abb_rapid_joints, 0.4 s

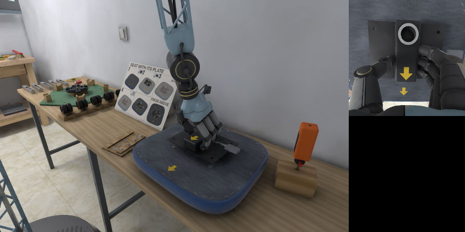R joints 29 71 14 101 -17 -4 53, 705 -149 907, 28 13 -95, 46 -89 1, 50, tips 0 -38 176, 30 35 178, 0 35 178, -30 35 177. Torso joints 849. Base. Camera 424 -736 1288, 28 86 -43, 95 -31 -2
MoveAbsJ [29.4,71.2,13.6,101.4,-16.7,-3.7,53.3], vmax, fine, tool0;
g_MoveTo 49.6;
Set_thumb [0.0,-37.9,175.6];
Set_index [30.3,35.0,178.1];
Set_middle [0.0,35.0,178.1];
Set_ring [-30.3,35.4,177.3];
Set_torso [848.8];
Set_base [0.0,0.0,0.0];

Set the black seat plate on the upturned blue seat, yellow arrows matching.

MoveAbsJ [29.6,71.3,13.6,101.7,-16.7,-4.6,53.3], vmax, fine, tool0;
g_MoveTo 34.6;
Set_thumb [0.0,-7.1,165.3];
Set_index [30.3,15.9,173.0];
Set_middle [0.0,15.9,173.0];
Set_ring [-30.3,24.4,176.3];
